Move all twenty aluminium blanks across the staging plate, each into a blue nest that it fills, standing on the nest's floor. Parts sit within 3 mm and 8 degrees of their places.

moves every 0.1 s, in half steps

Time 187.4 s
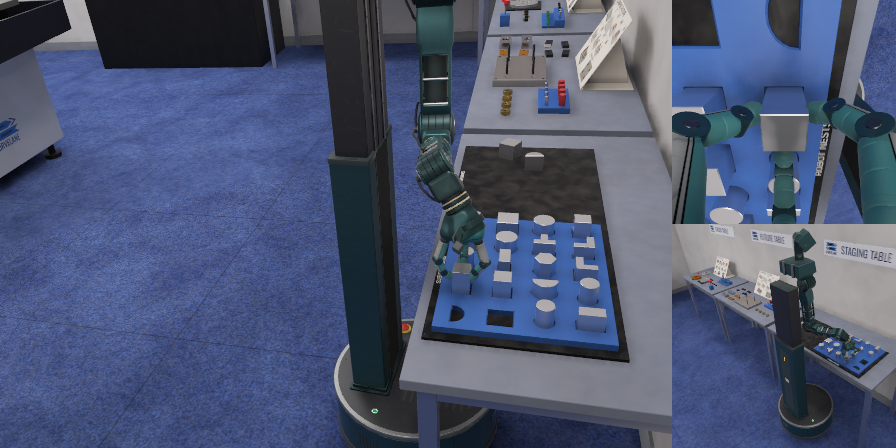C530 R557701534500600500430500571037t500472652i525514652m480512651e554648612

R500510500t501517493i481484489
R500510500t501517493i481484489
R500510500t501517493i481484489m512493494
R500510500t501517493i481484489
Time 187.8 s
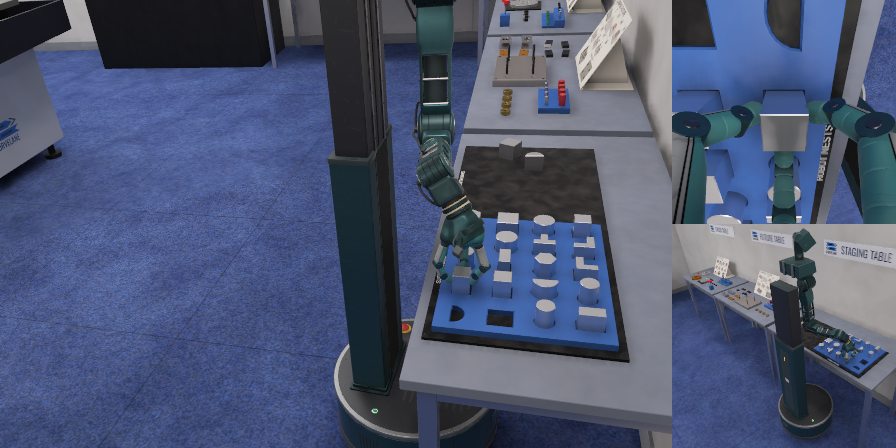C530 R557704534500600500430500571037t500472652i525514652m480512651e554648612

Rt501517493i481484489
Rt501517493i482484490m512493495
R500502500t501517493i482484489
Rt501517493i482484489
Rt501515494i483486491m511494495
Rt500507498i492493497m505497498
R500500500t500499500i500500501m500500501
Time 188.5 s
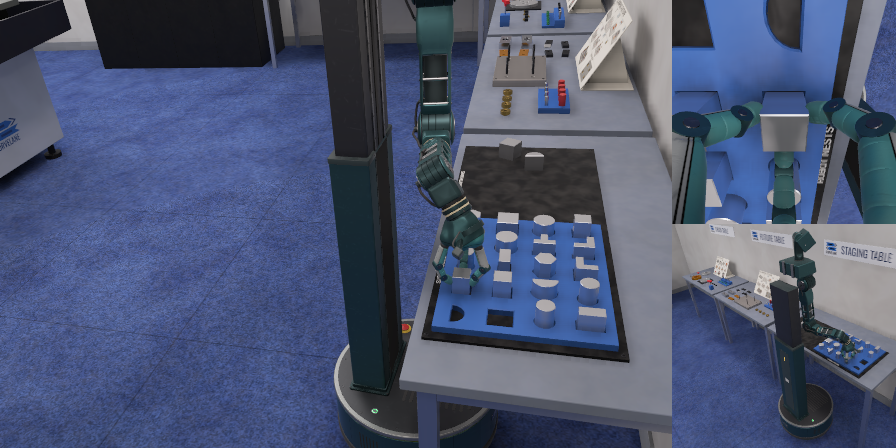C530 R557704534500600500430500571037t500472652i525514652m479512651e554648612

R500484500i501500500m499501500
R501462499t500499500i501501500m499501500
R510452501500498500500t500499499i501501499m498501499
R521456510500494500500t500496500i503501500m497502500
